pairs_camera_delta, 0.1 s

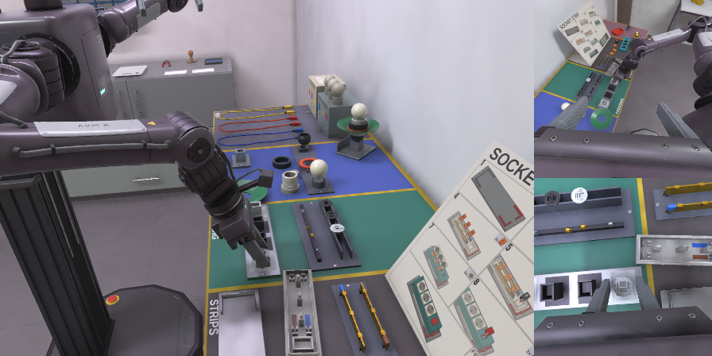R -10 144 758, 47 75 46, 10 48 -87, 40. L -204 -367 841, 30 90 -32, -93 21 -29, 110. Base. Camera 1347, -5 -87 -48

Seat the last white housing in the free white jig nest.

R: position x=+0 y=-3 z=-2 rotation rx=-0.1 ry=+0.0 rz=-0.1 | L: position x=+0 y=+0 z=+0 | base forward=+0 left=+0 turn_left=+0.0
